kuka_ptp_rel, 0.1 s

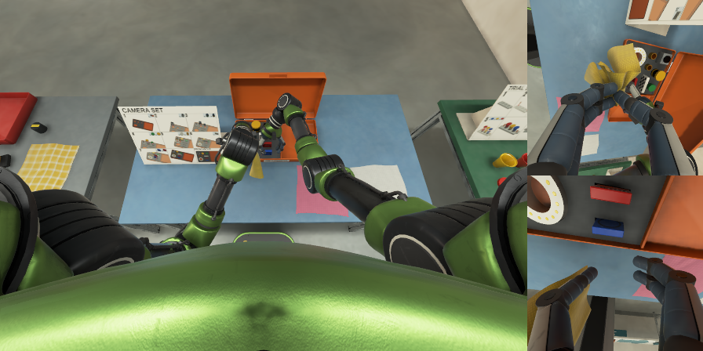R joints -12 31 50 44 -98 94, 541 -35 115, -31 -1 -95, 24 -97 -7, 50, tips 0 -34 145, 12 33 147, -12 33 146. L joints -33 -5 131 -29 -82 -148, 452 62 303, 20 -2 -98, 97 11 20, 0, tips 0 7 143, 12 -5 145, -12 -6 145. Torso joints 823. Base. Head 0 69. Camera 90 0 953, 36 0 -93, 0 -100 0

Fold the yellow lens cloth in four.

R: PTP_REL {A1 -0.70, A2 1.69, A3 -3.65, A4 0.48, A5 2.10, A6 2.14}
R: GRIP(49.7)
